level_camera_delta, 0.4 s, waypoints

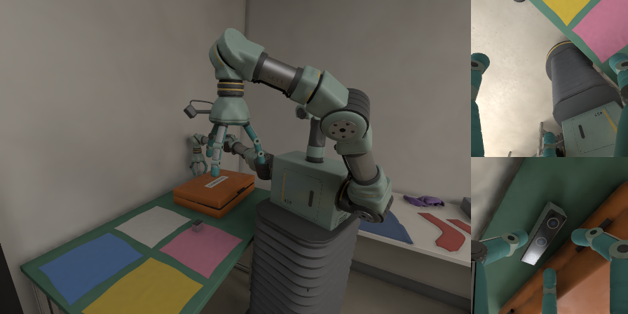R -232 547 1409, 8 100 -5, 93 -9 -37, 60, tips 0 -37 146, 33 19 146, -33 19 147. L -11 157 502, 0 100 0, -66 0 75, 142, tips 0 82 147, 71 -41 147, -71 -41 147. Base. Camera 622, 1 28 96, 100 -4 0

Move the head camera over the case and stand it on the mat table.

R501537500500500500499t500500500i500500500m500500500 L500500500500500500500 B500500500
